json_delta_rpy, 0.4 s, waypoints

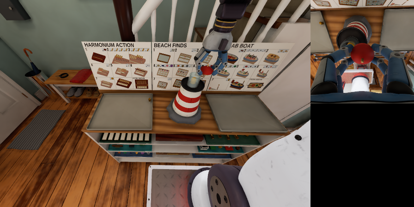R 715 -28 297, -1 0 -100, 0 -100 0, 42, tips 18 -28 147, 18 29 146, -18 29 146, -18 -28 146. Base. Camera 292 191 552, 66 1 -76, 2 -100 0

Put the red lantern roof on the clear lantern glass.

{"arm": {"position": {"x": 2.2, "y": 38.8, "z": -1.9}, "rotation": {"roll": 0.6, "pitch": 0.2, "yaw": -0.1}, "grip": 0.21, "thumb": {"thumb_x": -0.3, "thumb_y": 14.3, "thumb_z": -4.0}, "index": {"index_x": 0.0, "index_y": -20.1, "index_z": -5.6}, "middle": {"middle_x": 0.0, "middle_y": -20.2, "middle_z": -5.8}, "ring": {"ring_x": 0.0, "ring_y": 18.3, "ring_z": -4.9}}, "base": {"forward": 0.0, "left": -0.1, "turn_left": 0.0}}
